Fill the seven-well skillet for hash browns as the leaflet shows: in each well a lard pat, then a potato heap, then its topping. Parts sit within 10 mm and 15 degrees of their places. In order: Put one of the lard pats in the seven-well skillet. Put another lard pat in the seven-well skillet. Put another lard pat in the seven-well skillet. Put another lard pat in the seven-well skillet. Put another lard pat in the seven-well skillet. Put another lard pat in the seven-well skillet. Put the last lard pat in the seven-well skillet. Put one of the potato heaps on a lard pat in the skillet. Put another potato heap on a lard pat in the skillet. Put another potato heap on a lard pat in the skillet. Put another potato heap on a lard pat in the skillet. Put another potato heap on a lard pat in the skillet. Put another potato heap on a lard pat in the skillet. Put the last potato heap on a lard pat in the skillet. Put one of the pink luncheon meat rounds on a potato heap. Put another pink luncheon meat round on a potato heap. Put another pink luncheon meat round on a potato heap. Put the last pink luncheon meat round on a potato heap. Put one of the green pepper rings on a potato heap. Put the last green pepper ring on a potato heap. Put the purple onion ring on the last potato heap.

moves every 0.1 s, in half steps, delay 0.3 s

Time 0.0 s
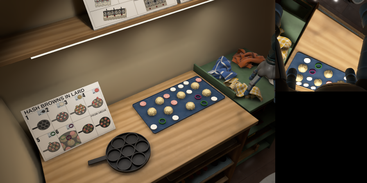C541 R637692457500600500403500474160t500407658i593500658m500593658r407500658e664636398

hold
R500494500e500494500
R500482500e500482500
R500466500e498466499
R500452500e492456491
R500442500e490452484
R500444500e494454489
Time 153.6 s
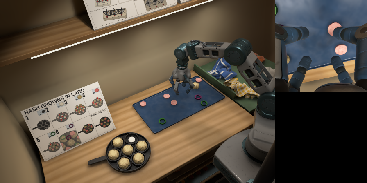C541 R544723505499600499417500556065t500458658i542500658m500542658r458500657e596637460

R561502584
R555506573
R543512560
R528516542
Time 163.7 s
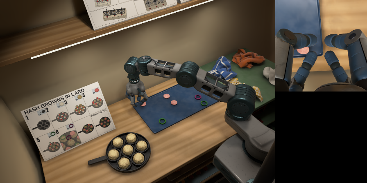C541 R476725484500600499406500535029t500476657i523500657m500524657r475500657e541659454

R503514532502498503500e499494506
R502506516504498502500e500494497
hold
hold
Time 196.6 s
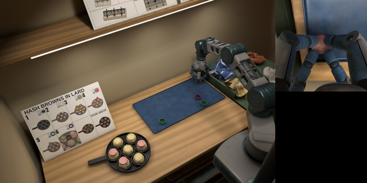C541 R581746554500600500404500529022t500480658i520500658m500521658r479500658e604659489

Rm500492495
Rt500506497
hold
hold
R500492500
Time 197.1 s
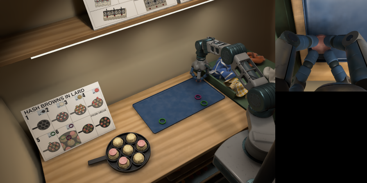C541 R581746554500600500404500529021t500480658i520500658m500521658r480500658e604659489

R500480500
R496460498e504488492
R491444491
R477432475
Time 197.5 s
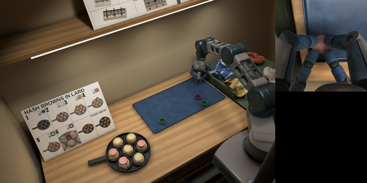C541 R581746554500600500404500529022t500480658i520500658m500521657r480500658e604659489

R458432456
R441446439
R431466429
R429482425
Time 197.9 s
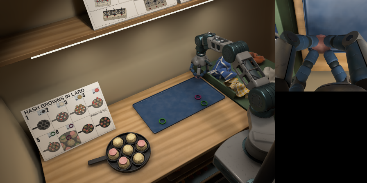C541 R579735551500600500404500529022t500480658i520500658m500521657r480500658e605653486

R428492424
R428498424e476482463
R428500424e475490466
R428500424
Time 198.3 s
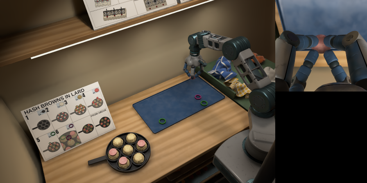C541 R565726537500600501404500529022t500480658i520500658m500521657r480500658e600643476

R425500423
R425500423
R428500424
R428498424
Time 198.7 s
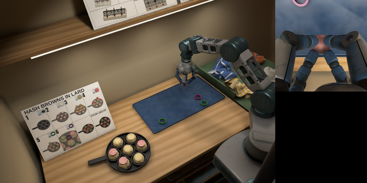C541 R549726521500600500404500529022t500480658i520500658m500521657r480500658e594639468

R428500424
R428500424
R428500424
R425500423
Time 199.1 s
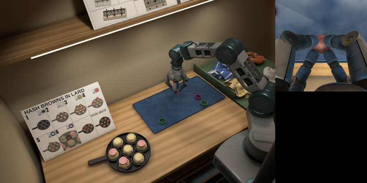C541 R533726504500600500404500529022t500480658i520500658m500521657r480500658e586637461

R426500425e456512473
R428500424
R428500424
R425498423
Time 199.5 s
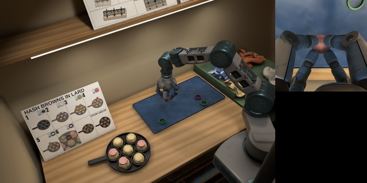C541 R517726488500600500404500529022t500480658i520500658m500521657r480500658e577636455

R428500424
R428500424
R428500424
R426500425
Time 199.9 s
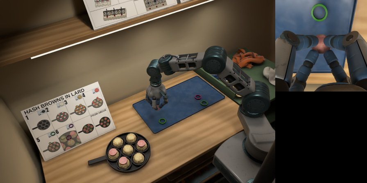C541 R502726471500600500404500529022t500480658i520500658m500521657r480500658e566639448

R428500424
R428500424e441528463
R429502425e443532462
R438506434
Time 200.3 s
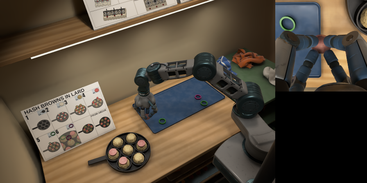C541 R486726455500600500404500529022t500480658i520500658m500521657r480500658e554642441

R447510447
R464512464
R479512478
R491508491
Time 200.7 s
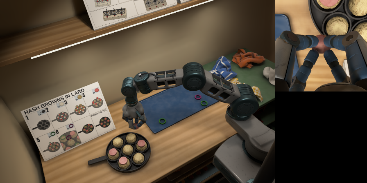C541 R471727439500600500404500529022t500480658i520500658m500521657r480500658e541648433

R498502497
R500500500
hold
R500502500
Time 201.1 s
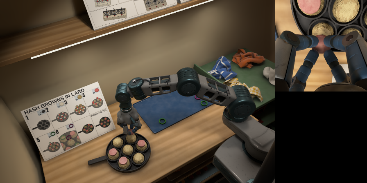C541 R465729433500600500404500529022t500480658i520500658m500521657r480500658e536651430

R500512500
R499522498
R499528498
R499528498
R500522500
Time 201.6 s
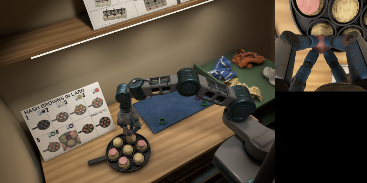C541 R465730433500600500404500529022t500480658i520500658m500521657r480500658e536651430

R500514500r508500496
R500506500t500504498i494500496m500495497r505500497
Rt500499499i500500498m500500499r500500499
Rt500496500i504500499m500504500r496500500
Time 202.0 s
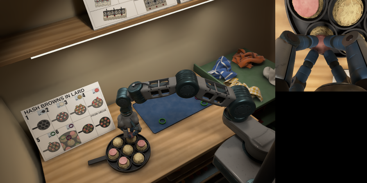C541 R465736433500600500404500529022t500480658i520500658m500521657r480500658e535653429

Rt500495500i505500500r496500500
hold
hold
hold
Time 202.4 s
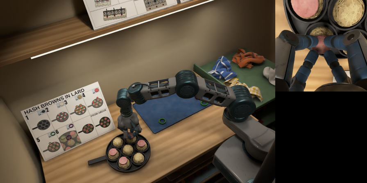C541 R465737433500600500404500529023t500479657i520500657m500521657r479500657e535653429

hold
R500488500
R504474502
R514460509
R530454521
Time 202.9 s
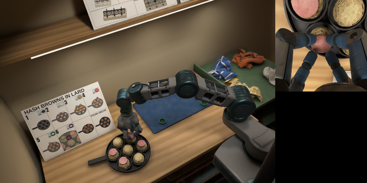C541 R465737433500600500404500529030t500475657i525500657m500524657r476500657e535653429

R555460539
R577474555e572462535
R588484564e577466538
R590492566e576470537
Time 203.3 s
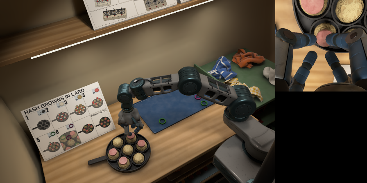C541 R468729435500600500404500529031t500475657i525500658m500525657r476500657e539649431

R588496564e573472533
R587500563
R577506555
R560512545
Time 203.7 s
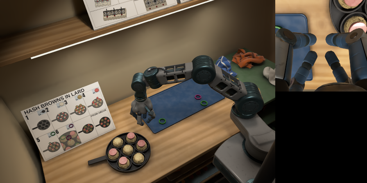C541 R486725448499600500404499529031t500475657i525500658m500525657r476500657e555641438

R539514531
R526512518
R511508509
hold
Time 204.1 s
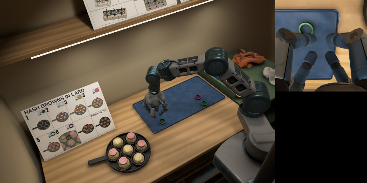C541 R502726460499600500404499529031t500475657i525500657m500525657r476500657e568636443

hold
hold
R512516503
R524536505
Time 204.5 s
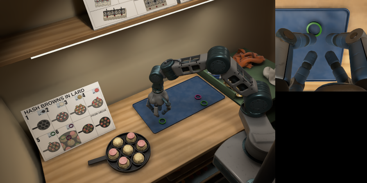C541 R505728462500600500404500529031t500475657i525500657m500525657r476500657e570636445

R524554505
R515562504
R508560501
R504546502
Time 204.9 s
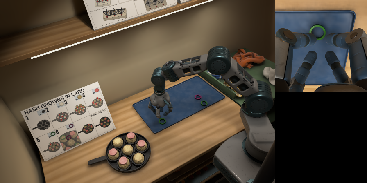C541 R508733463500600500404500529031t500475657i525500657m500525657r476500657e571636445

R501530502
R500518500
hold
hold
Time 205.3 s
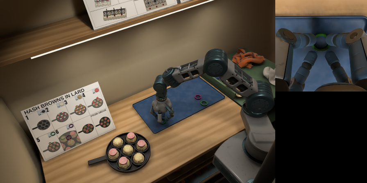C541 R510745464500600500404500529031t500475657i525500657m500525657r476500657e569640446

hold
Rt500505500i495500500m500495500r504500500
hold
Rt500505500i495500500m500495500r505500500
Rt500505500i495500500m500495500r505500500
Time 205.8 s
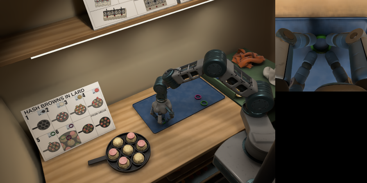C541 R510746464500600500404500529031t500475657i525500657m500525657r476500657e568641446

Rt500501500i497500500m500499500r505500500
Rt500503498i496500498m500496498r503500498
Rt500506497i491500496m500491496r508500496
hold
hold
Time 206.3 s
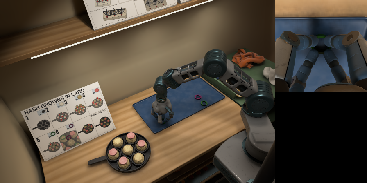C541 R510746464500600500404500529022t500480658i520500658m500520658r480500658e568641446

Rm500492496
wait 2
R500492500
R500480500
R498460497e514492495
R496444491
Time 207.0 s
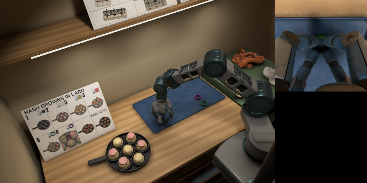C541 R510746464500600500404500529021t500480658i520500658m500520658r480500658e568641447

R485434472
R472434451
R461448432
R455466421
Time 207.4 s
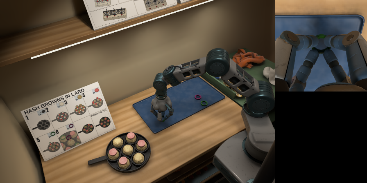C541 R510738463500600500404500529021t500480658i520500658m500520658r480500658e571639445

R454482415
R454492415
R454496415
R451500415
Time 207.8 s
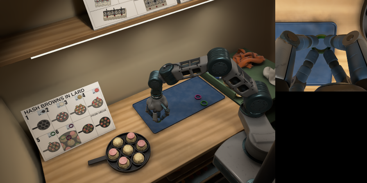C541 R502727449500600500404500529021t500480658i520500658m500520658r480500658e568635439

R451502415
R452500414500500500500
R452500414e455524458
R454502415
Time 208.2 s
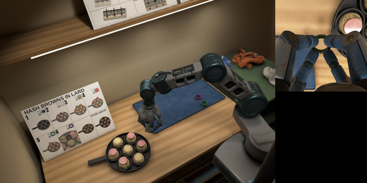C541 R492726431500600500404500529021t500480658i520500658m500520658r480500658e560636431

R458506424
R463510435
R474512454
R486512473
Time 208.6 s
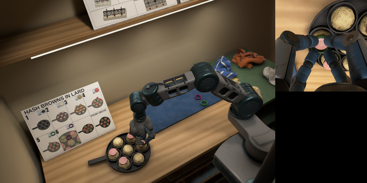C541 R481726412500600500404500529021t500480658i520500658m500520658r480500658e550641422

R495508489
hold
hold
hold
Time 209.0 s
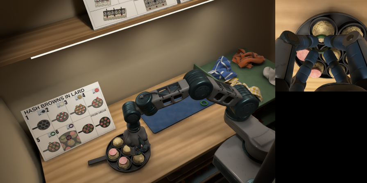C541 R475729402500600500404500529021t500480658i520500658m500520658r480500658e543644416

hold
R499512498
R498524497
R499530498
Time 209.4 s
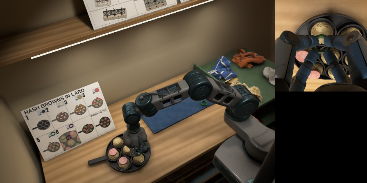C541 R475729402500600500404500529021t500480658i520500658m500520658r480500658e543644416

R500528500
R501522502
R500514500t500505497r507500496
R500506500t500503498i495500497m500495497r505500497
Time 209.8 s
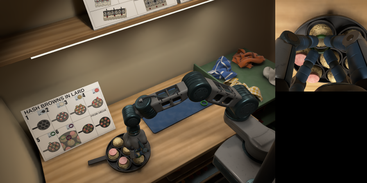C541 R475733401500600500404500529021t500480658i520500658m500520658r480500658e542646415

Rt500498499i500500498m500501499r499500499
Rt500496500i504500499m500504500r496500500
Rt500495501i505500500m500505501r495500501
Ri504500501m500504501r496500501
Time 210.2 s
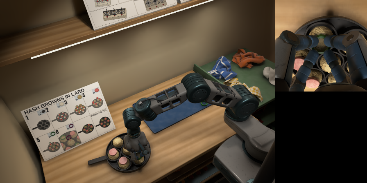C541 R475737401500600500404500529021t500480657i520500658m500520658r480500657e541647415

Rm500502500
hold
hold
R500488500
